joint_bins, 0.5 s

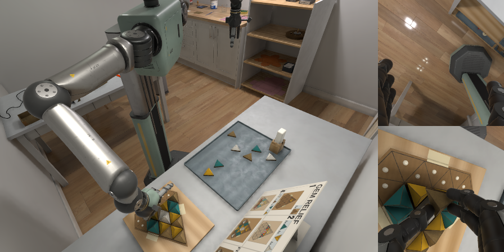R joints 79 107 -115 93 -58 23 -5, 203 -586 932, 2 37 -93, 18 91 36, 17, tips 0 -18 145, 23 16 147, 0 16 147, -23 89 139. L joints -1 122 2 128 -69 25 -136, 366 422 1194, 0 0 -100, 0 -100 0, 126, tips 0 76 145, 23 -74 147, 0 -74 147, -23 -74 147. Torso joints 874. Base. Camera 465 -870 1653, -24 69 -68, 96 26 -7

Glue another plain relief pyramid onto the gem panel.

107 102 112 54 136 186 84 4 128 128 128 128 128 128 128 128 128 128 128 128 129 128 127 128 128 128 128 255 128 128 128 128 128 128 128 128 128 128 128 128 128 128 128 128
